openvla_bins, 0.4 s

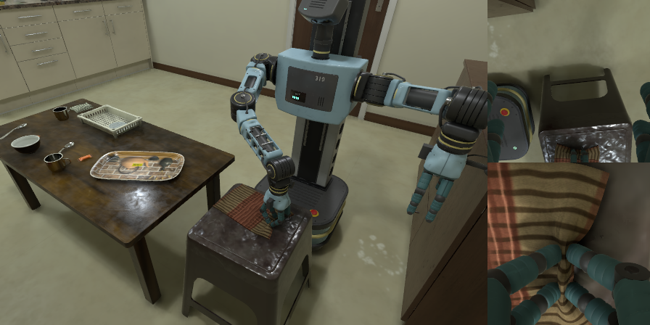R 109 199 965, -1 82 57, 76 37 -53, 0, tips 19 -12 130, 19 5 131, -19 3 131, -19 -14 130. L 423 79 644, -1 82 57, -61 44 -65, 112, tips 19 66 131, 19 -66 131, -19 -66 131, -19 66 131. Camera 705, 1 -82 -57

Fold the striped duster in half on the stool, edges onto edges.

107 90 124 100 146 102 0 128 128 128 128 128 128 128 128 128 128 128 128 128 128 128 128 128 128 255 128 128 128 128 128 128 128 128 128 128 128 128
